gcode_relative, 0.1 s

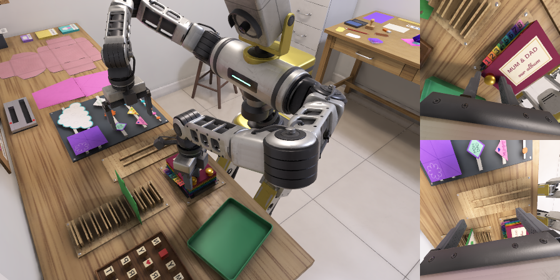R 377 -203 159, 0 0 -100, -100 7 0, 110. L 334 44 60, 0 0 -100, -89 -46 0, 40. Base. Camera 625 476 697, -47 -56 -68, -77 64 0

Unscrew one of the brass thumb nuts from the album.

T2 G91 G1 X0.0 Y0.0 Z0.0 A0.0 B0.0 C0.0 S12.7
